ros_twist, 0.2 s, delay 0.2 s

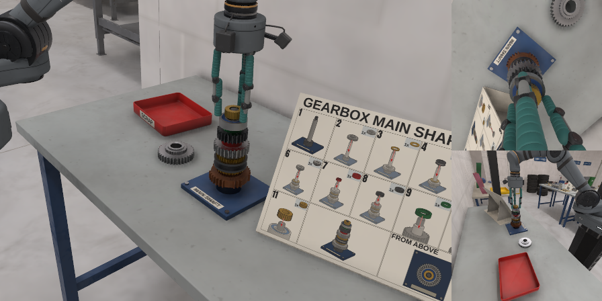R 529 -324 212, 1 0 -100, 16 99 0, 52. Camera -102 -951 614, 61 62 -49, 73 -68 5

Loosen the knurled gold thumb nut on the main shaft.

twist: {linear: {x: 0.000, y: 0.000, z: 0.000}, angular: {x: 0.00, y: -0.01, z: -1.14}}
gripper: {position: 0.007}
